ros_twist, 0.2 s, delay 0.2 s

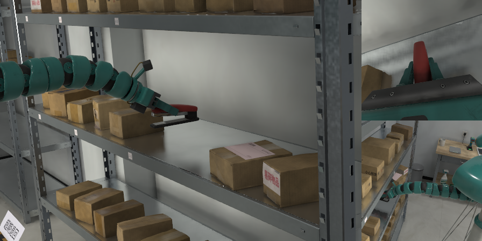R 498 531 112, 65 53 -55, 63 -78 0, 35. Camera 935 -1113 469, -24 95 -22, 97 22 -8

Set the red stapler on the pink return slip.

twist: {linear: {x: 0.037, y: -0.035, z: 0.012}, angular: {x: 0.02, y: -0.02, z: 0.05}}
gripper: {position: 0.026}
